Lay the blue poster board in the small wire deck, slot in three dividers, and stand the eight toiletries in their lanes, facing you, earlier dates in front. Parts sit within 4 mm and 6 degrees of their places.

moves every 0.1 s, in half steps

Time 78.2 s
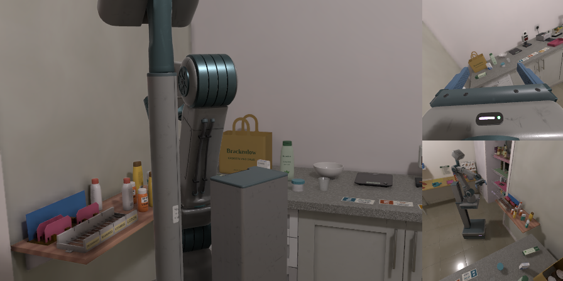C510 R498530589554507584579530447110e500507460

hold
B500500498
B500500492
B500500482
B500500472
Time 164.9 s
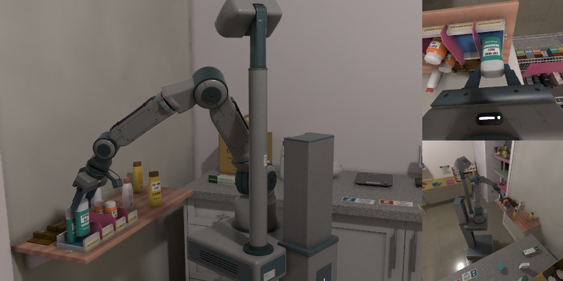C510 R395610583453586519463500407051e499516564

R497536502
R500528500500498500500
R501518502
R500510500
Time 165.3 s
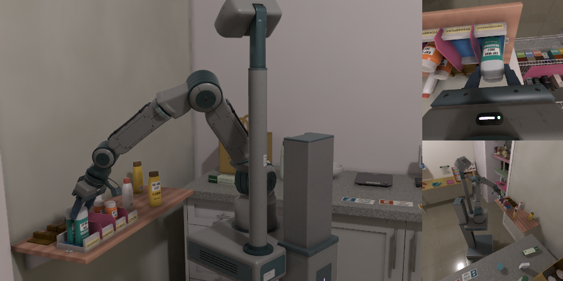C510 R394616584453586518464500407051e496518564

R502504499500500500510
hold
hold
hold
hold
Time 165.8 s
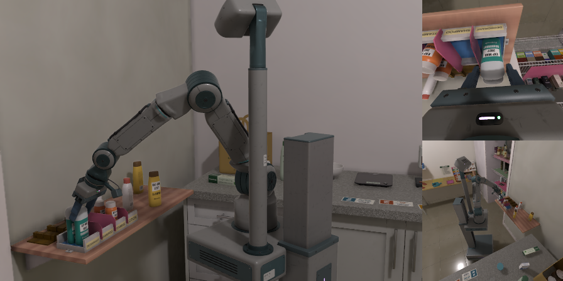C510 R394617584453586518464500407061e495518564

hold
R504484500
R509466499
R515450498500502500500
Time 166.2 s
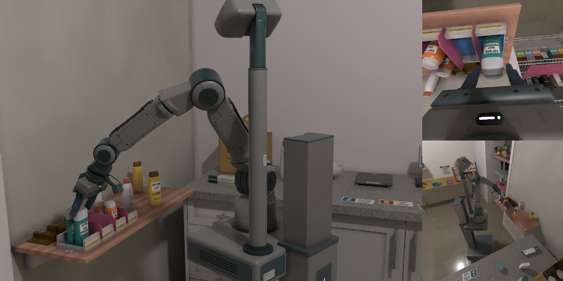C510 R395612583453586518463500407061e498517564

R515442502499504498500
R520440521496510498500
R522446540491520496500
R522458552487528494500
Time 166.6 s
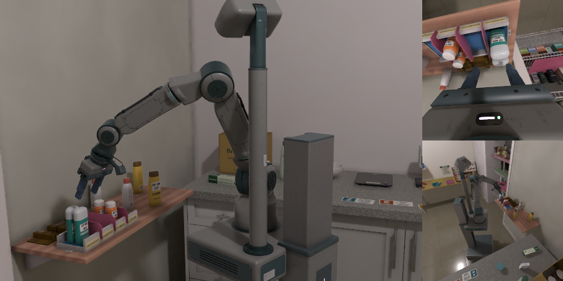C510 R400599589457588519454497411061e505512568

R518472557487532494480
R514484562487536494500
R515490563489536493500e485504502
R513496564490536495500
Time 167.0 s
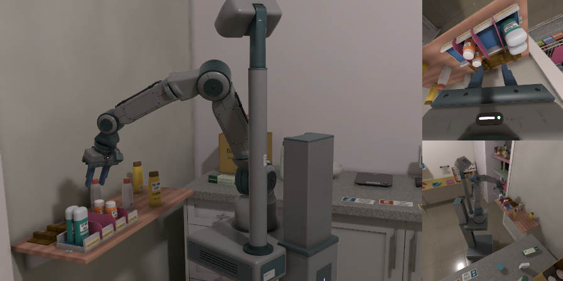C510 R403596603467592520432492427041e503511571

R512498563490536495500
R511500566491538493500
R510502564491538493500
R511504561492538495500
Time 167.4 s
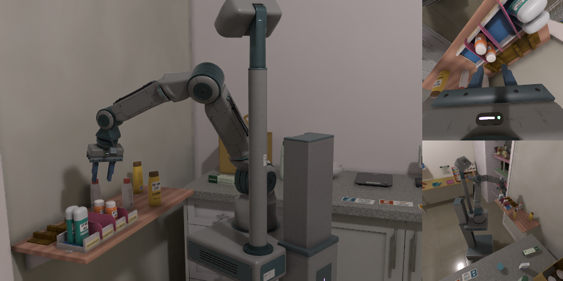C510 R405596616477595522414491450041e498513573

R510506564494538494500
R510506564496538493500
R509506562497538495500
R510508564497538495500
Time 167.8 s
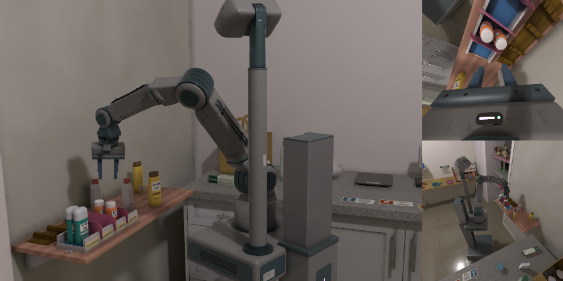C510 R407598630488596524403493477041e489517574

R510508564497538495500
R509510565500538496500
R509510562501538497500
R509510562502538496500e453534512
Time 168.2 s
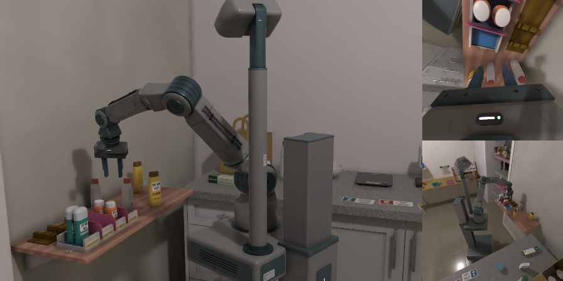C510 R409600644498597525400497507041e480522577

R509510562502538496500e450538514
R508510563502538496500
R509510562504538495500
R509512562504536495500
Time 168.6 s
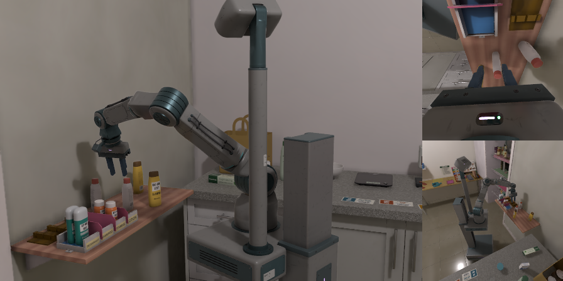C510 R411603658510596526406500535041e469530581

R508510563505532497500
R509510565506526499500
R509510562504520500500
R507508550502512499500
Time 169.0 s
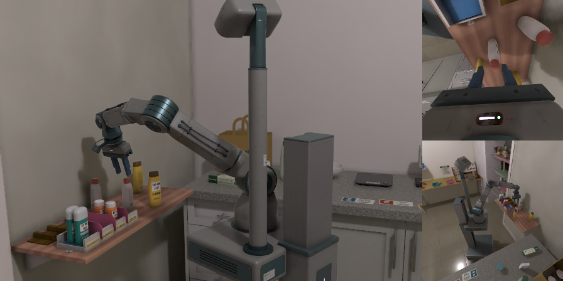C510 R413605672516595526414500552041e462536589

R503506533
R500502516
R500500504
hold
hold
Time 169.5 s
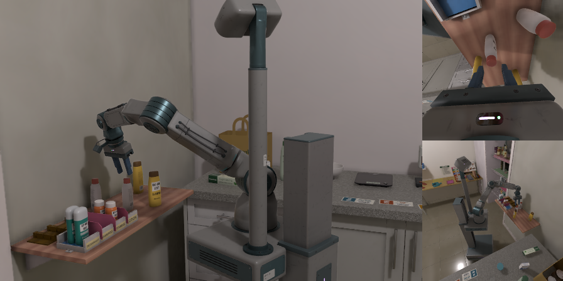C510 R413606675516595526415500552041e460538593

R503508501
R505520501
R507530503
R505534504
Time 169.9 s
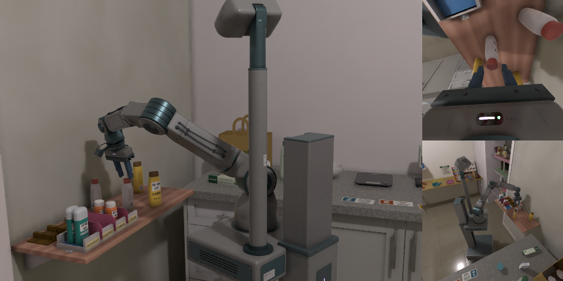C510 R414610675516595526415500552041e460539593

R505530504
R502520503
R501510502e492512495
Re494508494
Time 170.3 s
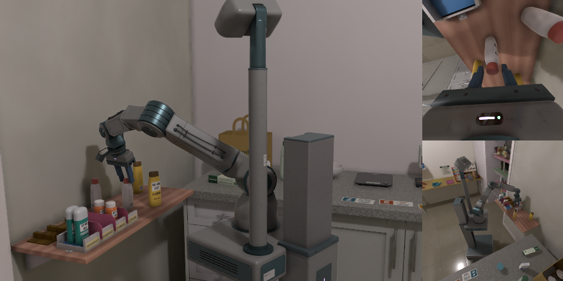C510 R414614676516595526415500552041e458541592

hold
R500500500500500500478
R500500500
hold
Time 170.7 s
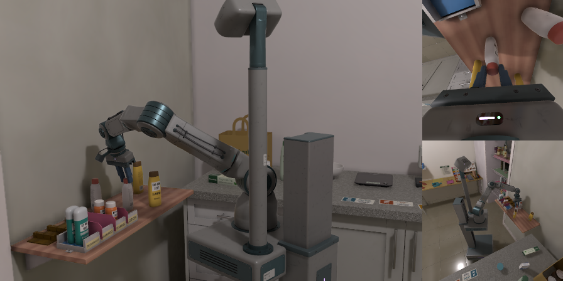C510 R414614676516595526415500552027e458541592

hold
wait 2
R500484500
R502470499500496500500
R501466497500486500500
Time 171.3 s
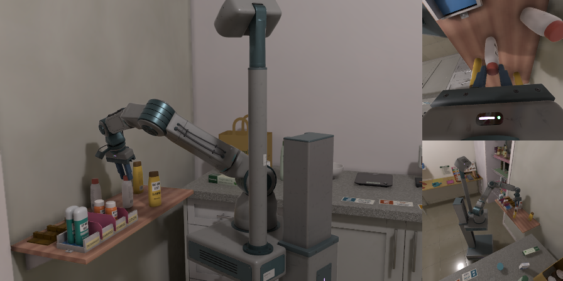C510 R414610676516595527413500550027e459539592

R500472496500478500500
R499478491500470500500
R499482491500464500500
R499484491500462500500
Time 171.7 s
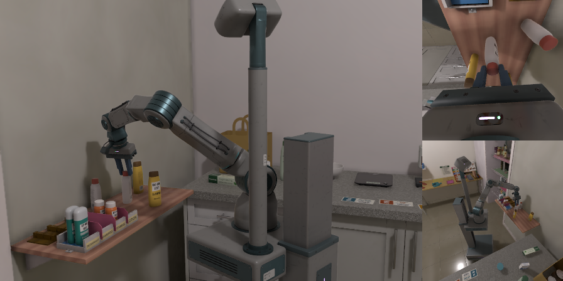C510 R414606674508595530404500528027e464533590

R499488491500464500500
R498490489500464500500
R500488488500462500500
R500488488499462498500
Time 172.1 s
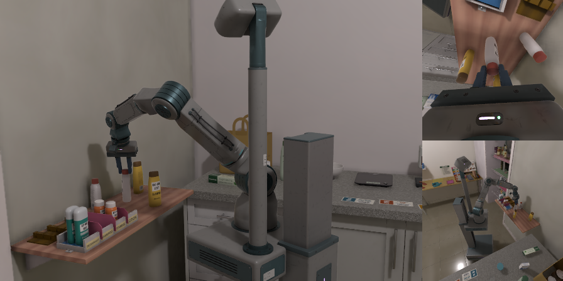C510 R414603672500595531400500499027e470526590

R499490487499464498500
R499492487500464500500
R498494485500462500500
R501494486500462500500e529478506
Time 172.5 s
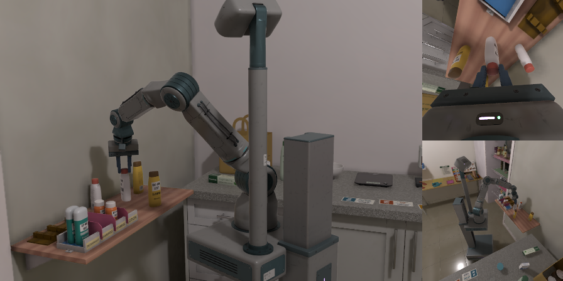C510 R413602669491595530404500471027e477520591

R501494486500462500500
R500492484500464500500
R500494484499464498500
R500496484499462498500
